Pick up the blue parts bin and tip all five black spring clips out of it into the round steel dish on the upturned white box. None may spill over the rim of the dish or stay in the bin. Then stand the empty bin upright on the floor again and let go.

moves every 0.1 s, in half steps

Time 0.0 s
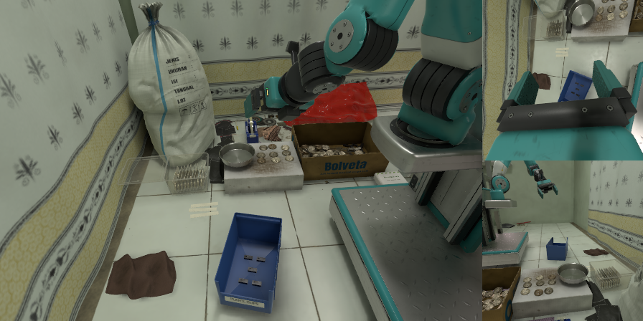C536 R510574396462568562592524530094e563475365

hold
R497510499499502498500
R492524498500504496496
R485544495493514500500
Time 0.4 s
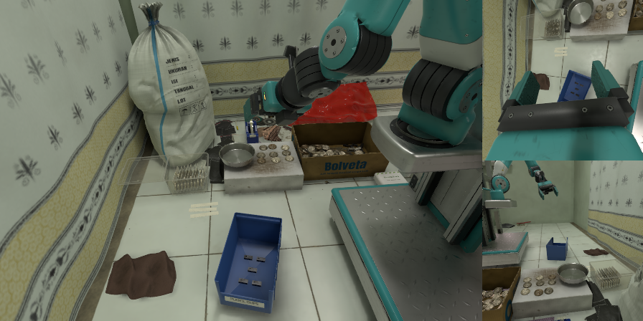C536 R509578396464569563593523528090e561477365

R480560494483528506500
R477566493473540513500
R476562496469546518495
R481554496466550521500
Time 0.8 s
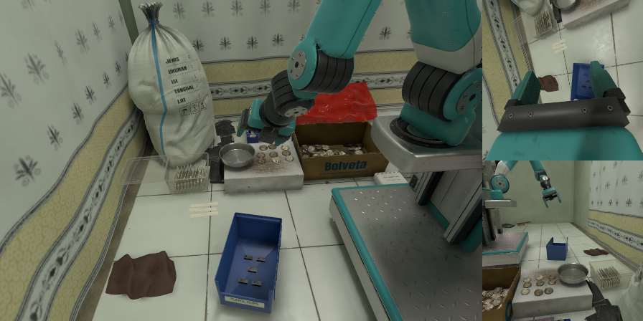C536 R504591395474578558594534496085e549483363

R483548496465552522500
R485544495465554522500
R485540495466552521496
R485538495467554519500
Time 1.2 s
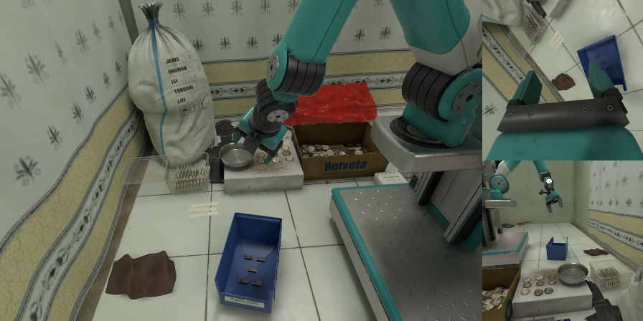C536 R501600394481587546577542453081e542486367

R486536497469554518500
R486536497469556518500
R486536497470558516495
R488532496471556514500
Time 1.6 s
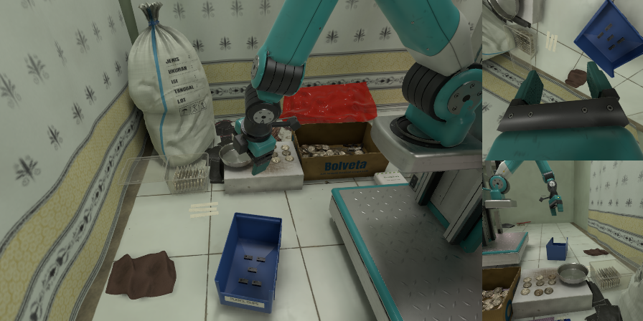C536 R498607393486593533546536418076e537489373

R488532496470558512500
R488530496471558511500
R488532496470558509496
R488532496472558508500
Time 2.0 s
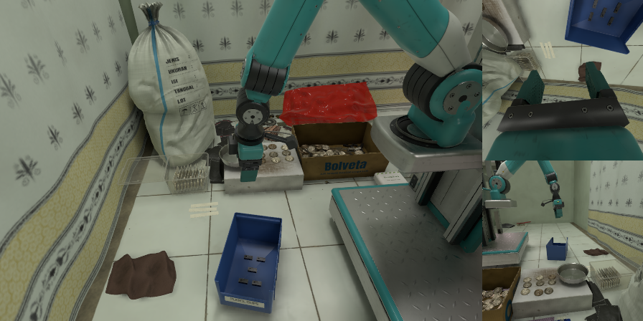C536 R496614392490598518506519402072e533493379

R488530496471560507500
R487530494472560504500
R487530494471560502495
R487532494472560501500
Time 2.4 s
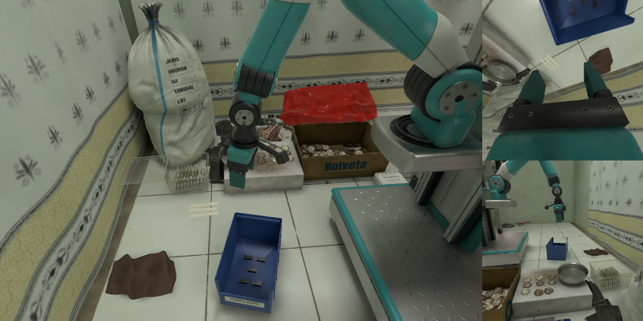C536 R493620391492600502464499407067e528498386

R487530494473560498500
R487532494472560497500
R489530493472560494496
R489532493471560492500
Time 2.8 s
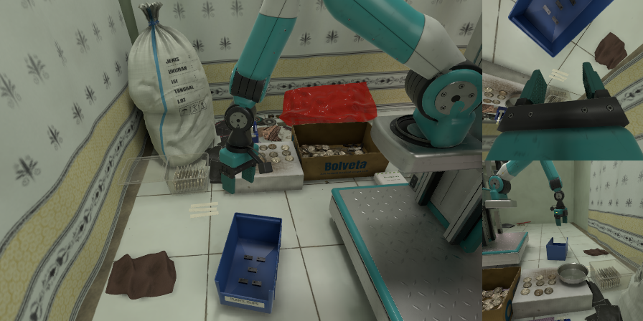C536 R490626390492599486428485433063e524504393

R489532493470560490500
R486532492472558489500
R485534491473558487495
R486536490472556485500
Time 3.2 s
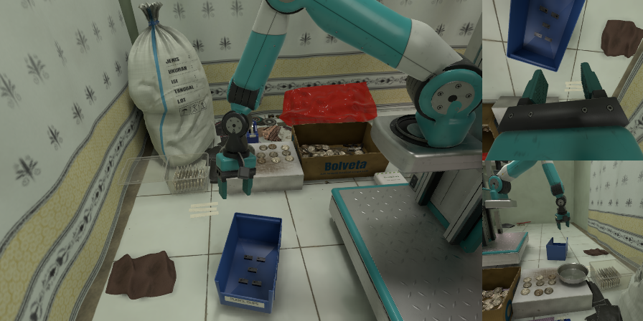C536 R487633388491595470406483472058e520512400

R485540488470556483500
R484544486469554482500
R485550484468552480496
R486556478473544479500
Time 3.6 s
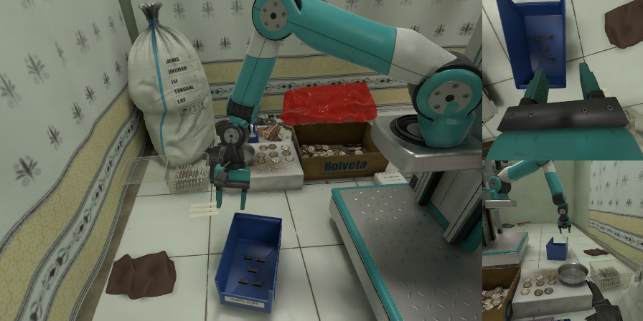C536 R484643385489588454401494512054e516525408

R486562474480530484500
R487556473486516490500
R493542478493504497500
R496524486
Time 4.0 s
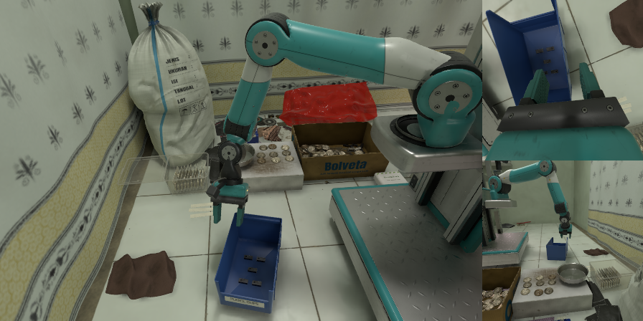C536 R482653380490585448402502521054e512539409

R498510494500498500497
hold
hold
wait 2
R500508496
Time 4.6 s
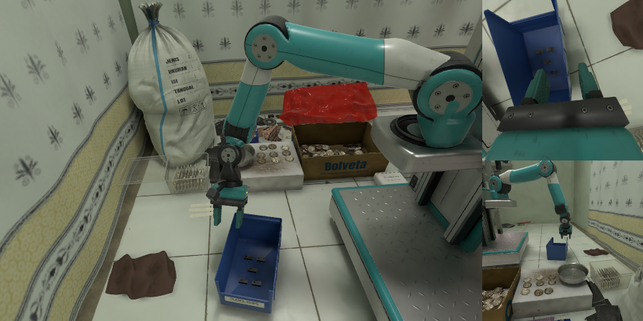C536 R482654380491585448402502521051e512540408

R498518489
R494534480501498502500
R492544472501498502494
R491552468
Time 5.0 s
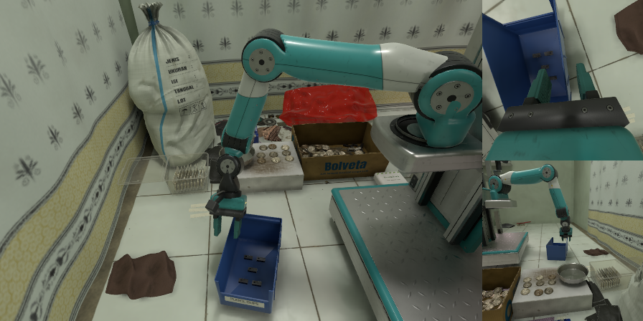C536 R481660376491585448402502520045e510546405

R492550469500500500494
R495544473
R496534479501500502494
R496524486
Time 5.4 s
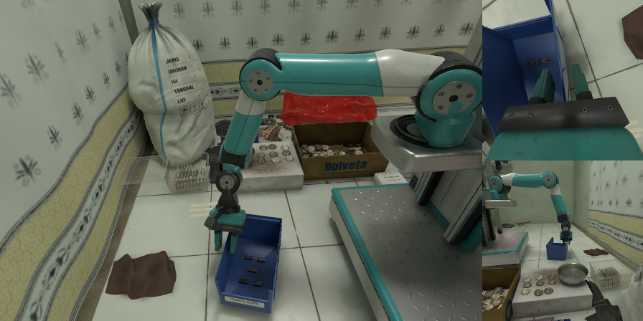C536 R480670370491585448402501520033e508555401

R497514492
R500508496
hold
hold
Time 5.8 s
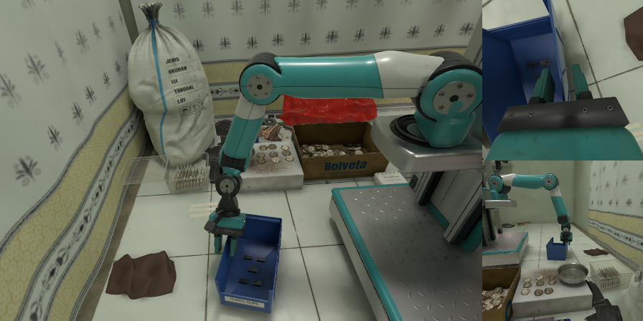C536 R479671369490585448402501520033e508557400

R500498500500500500467
hold
hold
hold
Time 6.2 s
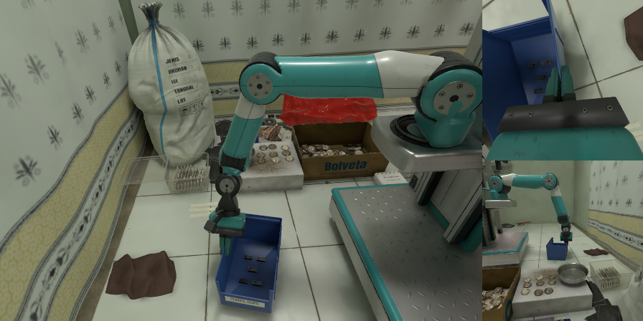C536 R479671369491585448402502520003e508556400

hold
hold
R500486500
R499468503
R499438510504500502500
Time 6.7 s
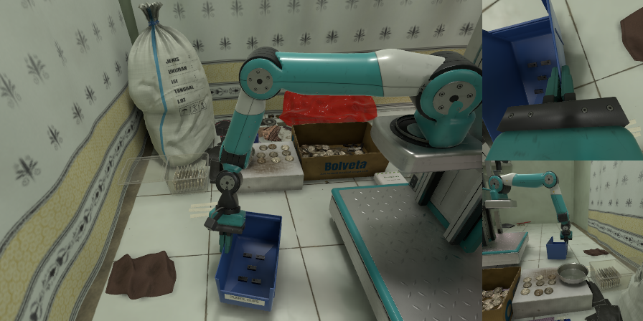C536 R479667370490585448402500520003e508554400

R498412520507502503500
R495394536514502508500
R494392551521504510500
R492398566526504514500
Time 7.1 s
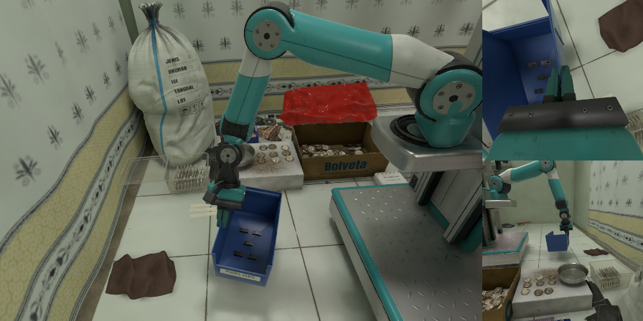C536 R478647378482589459403491521003e511532400

R494402580528506518500
R492410592531506518500
R492420600531506516500
R492428607531506516500
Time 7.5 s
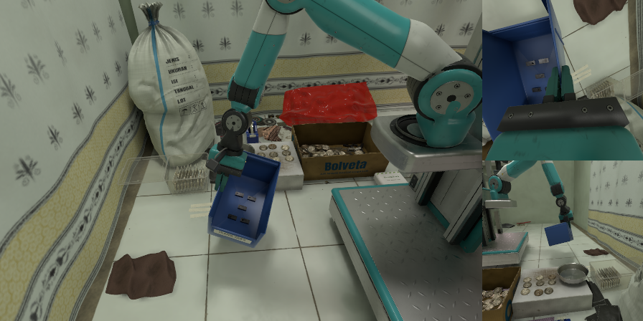C536 R477629397470593480406474521003e521513402

R492434611531506518500
R493442616532506517500
R494450617531508516500
R495456619531508516500
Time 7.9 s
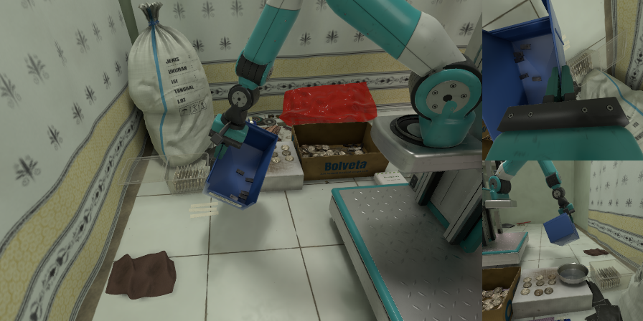C536 R476618420457590502411458518003e529503407

R495458624531506516500
R497464623533506515500
R499468626534506516500
R500476623534506516500
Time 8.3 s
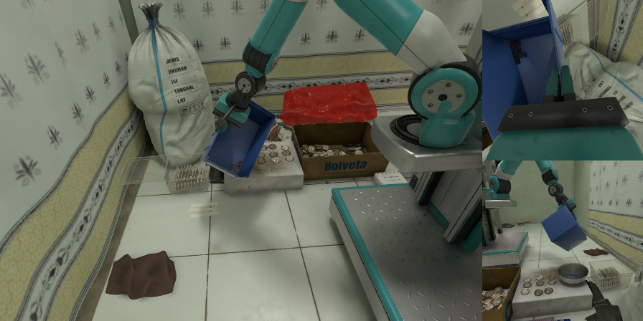C536 R476611446447582523418444509003e534502415

R503480624533508515500
R504486623536508515500
R508490625537508514500
R509498620537506514500
